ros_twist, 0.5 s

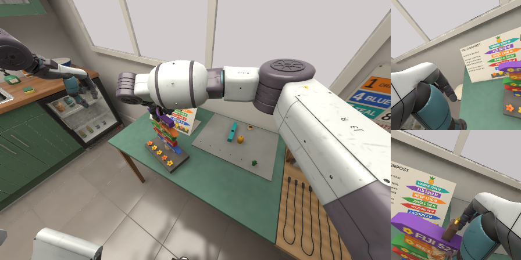R 607 287 325, 11 10 -99, 83 -55 3, 32, tips 22 22 153, 21 94 155, 9 54 93. L 509 567 444, 1 0 -100, -98 -17 -1, 26, tips 22 -26 153, 22 -90 155, 9 -54 92. Base. Head 12 46. Camera 132 16 751, 68 15 -71, 22 -98 0

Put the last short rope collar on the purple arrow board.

right_twist: {linear: {x: 0.000, y: 0.001, z: 0.000}, angular: {x: 0.02, y: -0.01, z: 0.00}}
right_gripper: {position: 0.034}
right_thumb: {thumb_x: 0.000, thumb_y: -0.004, thumb_z: -0.002}
right_index: {index_x: 0.000, index_y: 0.003, index_z: 0.000}
right_middle: {middle_x: 0.000, middle_y: 0.000, middle_z: 0.000}
left_twist: {linear: {x: 0.000, y: 0.000, z: 0.000}, angular: {x: 0.00, y: 0.00, z: 0.00}}
left_gripper: {position: 0.026}
left_thumb: {thumb_x: 0.000, thumb_y: 0.000, thumb_z: 0.000}
left_index: {index_x: 0.000, index_y: 0.000, index_z: 0.000}
left_middle: {middle_x: 0.000, middle_y: 0.000, middle_z: 0.000}
cmd_vel: {linear: {x: 0.000, y: 0.000}, angular: {z: 0.000}}
head: {pan: 0.00, tilt: 0.00}
